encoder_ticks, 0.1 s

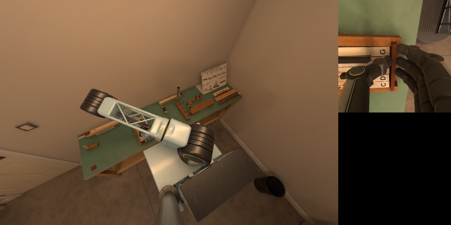R joints -42 80 -15 114 -68 -18 -76, 437 183 60, -10 -4 -99, -100 0 10, 5, tips 0 -16 176, 30 12 178, 0 12 178, -30 12 178. Torso joints 892. Base. Camera 0 171 1228, 45 -24 -86, -47 -88 0
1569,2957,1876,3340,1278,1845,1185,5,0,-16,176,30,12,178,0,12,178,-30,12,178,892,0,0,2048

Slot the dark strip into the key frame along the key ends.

1565,2964,1858,3347,1305,1799,1154,0,0,-2,170,30,5,175,0,4,175,-30,4,175,892,0,0,2048
